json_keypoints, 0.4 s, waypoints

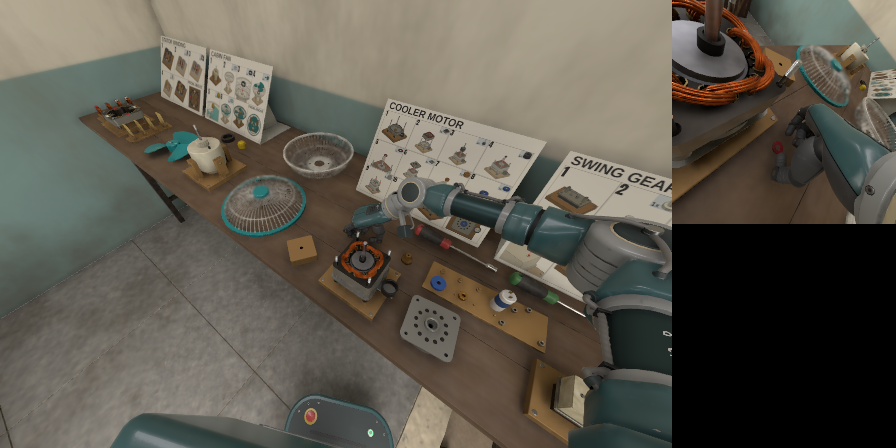R 542 19 9, -1 1 -100, 3 100 1, 18, tips 17 24 106, 17 70 108, 7 44 74, -10 40 66, -22 39 60. Base. Camera 130 13 559, 63 13 -76, 20 -98 0
{"arm": {"points": [543.4, 18.0, 128.8, 541.9, 0.6, 8.5, 543.1, 38.3, 9.0], "thumb": [16.7, 24.0, 106.3], "index": [16.9, 69.8, 107.5], "middle": [6.6, 43.7, 74.4], "ring": [-9.7, 40.1, 66.5], "little": [-21.6, 38.9, 59.7]}, "base": [0.0, 0.0, 0.000]}

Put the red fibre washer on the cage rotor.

{"arm": {"points": [543.2, 17.5, 126.8, 541.8, 0.2, 6.5, 543.0, 38.0, 7.0], "thumb": [16.8, 24.4, 106.5], "index": [16.9, 69.9, 106.8], "middle": [6.6, 43.7, 74.6], "ring": [-9.7, 40.1, 66.6], "little": [-21.3, 38.7, 60.2]}, "base": [0.0, 0.2, 0.000]}
